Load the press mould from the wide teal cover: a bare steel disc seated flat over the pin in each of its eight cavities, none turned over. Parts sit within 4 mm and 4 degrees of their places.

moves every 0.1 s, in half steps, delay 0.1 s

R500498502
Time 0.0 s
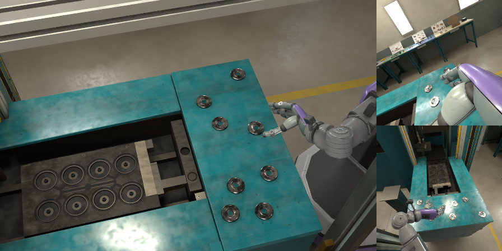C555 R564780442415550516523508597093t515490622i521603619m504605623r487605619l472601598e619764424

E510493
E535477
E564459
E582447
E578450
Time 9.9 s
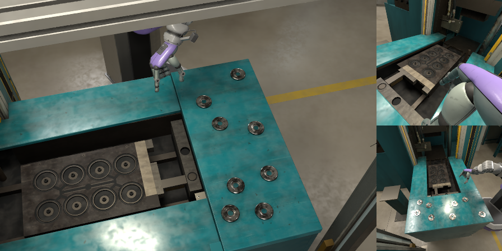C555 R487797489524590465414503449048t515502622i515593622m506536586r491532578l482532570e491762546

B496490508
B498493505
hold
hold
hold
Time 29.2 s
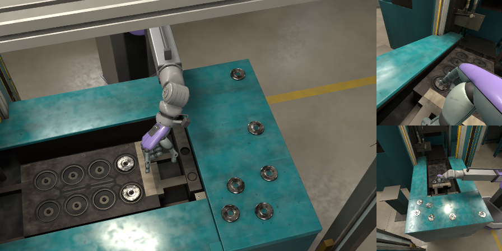C555 R487821430523589461412502453047t517502622i515593622m506536586r491531578l482532570e493781490

R593498555500488500500l500500501
R593500555501488498500t499500500
R593500555501488498500
R593498555502488501500
R595498555502488501500
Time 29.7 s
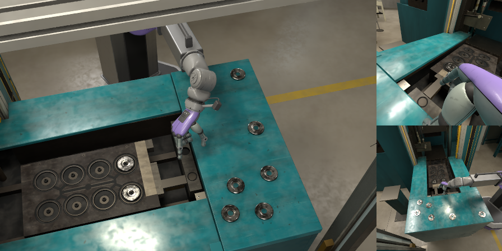C555 R512821444526589463417502445047t515502622i515593622m506536586r491531578l482532570e511782503

R595498555501488498500
R593498555501488498500
R593498555501488498500
R593498555500488500500
R593500555500488500500
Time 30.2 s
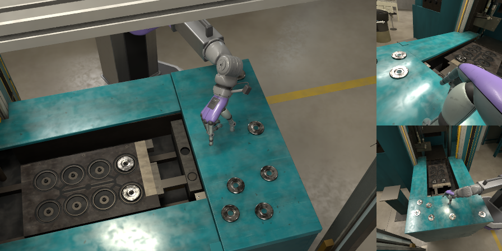C555 R536821458530589466423502437047t515502622i515593622m506536586r491531578l482532570e528782516

R593504555502486501500
R589508553503488499500
R584514550501490498500
R572522543501494498500
R553526532
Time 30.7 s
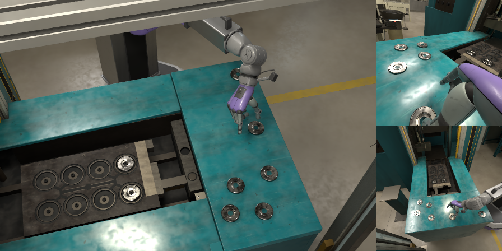C555 R559825471533590470429502430047t515502622i515593622m506536586r491531578l482532570e545784527

R531522518500498500500
R511512509
R502504504
hold
hold
hold
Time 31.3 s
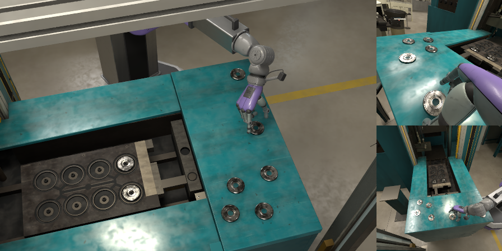C555 R564828473533590470429502429047t515502622i515593622m506536586r491531578l482532570e548787529

hold
hold
R496498500
hold
R496498500
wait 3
R497510501t500502500i500497500
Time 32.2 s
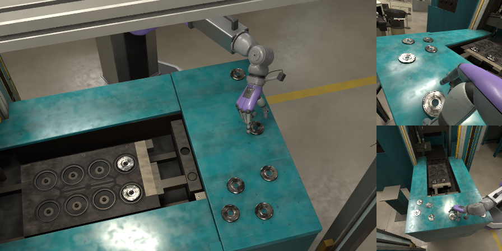C555 R563828473533590470429502429047t515502622i515593622m506536586r491531578l482532570e548787529

R498522499t500505496i500495497
R499526497i500495495
R499524497t500504494i500495493
R501518498t500503495i500496493
R501512498t500503495i500496493
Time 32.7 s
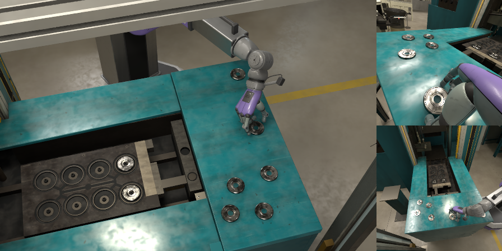C555 R564834472533590470429502429036t517509615i515584614m506536586r491531578l482532570e548792529

R502510497t499506492i500496493
R502510497t499506493i501496493
R502506497t499506495i501495495
R501502498t499500500i500499500
Rt499504501i500495501m500499499r500500498l501500499
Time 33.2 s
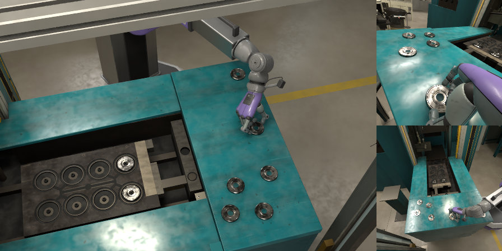C555 R564836472533590470429502429028t516515607i516580606m506536586r491531578l482532570e549794528

Rm500499497r500499497l501500498
R500498500501500498500t500505499i501494498r500499496l501499498
R497496501t500505498m500499497r500499496l501499498
R492484498
R481470496i500497499
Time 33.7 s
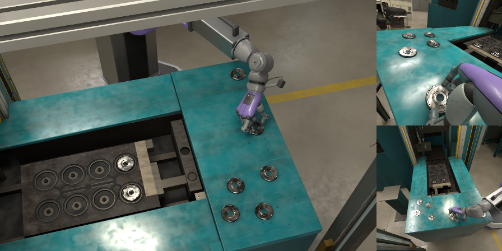C555 R564835471533590470429503429026t516516608i516578606m506535583r492530575l483531567e548792528

R458454489500502500500t501506498i501496498m500499498r500500498l500500499
R431450482500506500500t501507499i501494498r500500497
R408456475500508500500
R395470472500510500500t500508498i501491497m500500498r500500497l501500499
R386484469500512500500
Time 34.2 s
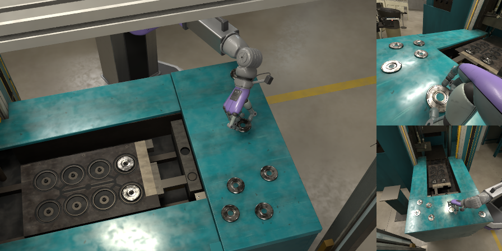C555 R546825466532590469426503433025t516516608i516579605m506534580r492530572l482531565e535784524

R386492469500514500500t500510497i501490497m500499498r500499497l501500499
R385498471499514502500
R385498471499512502500t501511497i502489497m500499498r500500497l501500499
R386498469500512500500
R386498469500514500500t501512496i502487496m500500498r500500497l501500499
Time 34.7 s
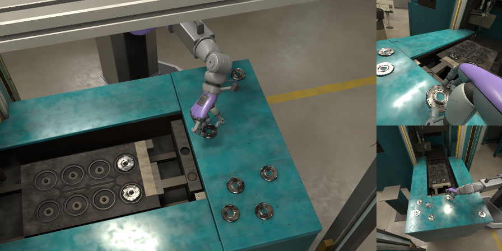C555 R517824458528590466419503441024t517517608i517579605m506533578r492530570l483531563e513783517

R387498470499514502500t500513496l501500499
R386498469499512502500t500514496i502486496m501500498r500500497l501500499
R387498470499512502500i502485495l501500499
R386498469500514500500t500515495i502484495m500500498r499500497
R386498469500514500500
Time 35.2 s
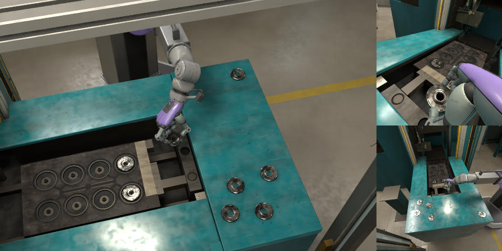C555 R488824450524590463413503451024t517517608i516579605m507533575r492530568l483531561e492784509

R386498469500512500500t500517494i503483494m500500498r499500497l501500499
R387498470499512502500
R387498470499514502500t500518494i503481494m500499498r500500497l501500499
R387500470499514502500
R387504470499512502500t501519493i503480492m500500498l501500499
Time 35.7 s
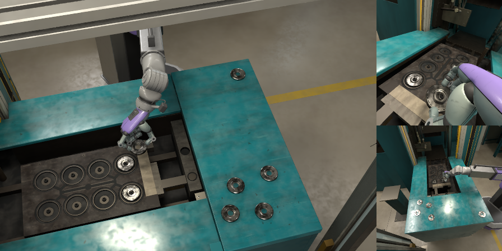C555 R459824442520590460408503461024t517517608i517579606m507533572r492529565l483530559e471783501

R389512471499512502500
R394524471498512499500
R406542474498512499500
R427554482499508502500t500520493i503479492m500500499r500500498l501501499
R453554488
